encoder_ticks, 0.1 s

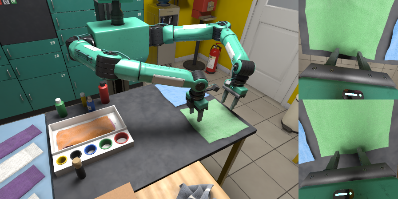R joints 100 -7 -107 62 -69 72 -23, 636 169 53, 0 14 -99, 100 -4 0, 54. L joints 105 55 -112 86 -73 77 -64, 644 376 55, 0 -15 -99, -100 3 -1, 54. Torso joints 501. Base. Camera 1124 -344 667, -70 37 -61, 46 89 1
3185,1972,835,2748,1259,2867,1782,54,3243,2671,776,3031,1213,2922,1320,54,501,0,0,2048

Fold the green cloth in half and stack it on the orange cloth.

3167,1969,825,2749,1247,2850,1785,54,3224,2668,767,3027,1208,2898,1310,54,501,0,0,2048
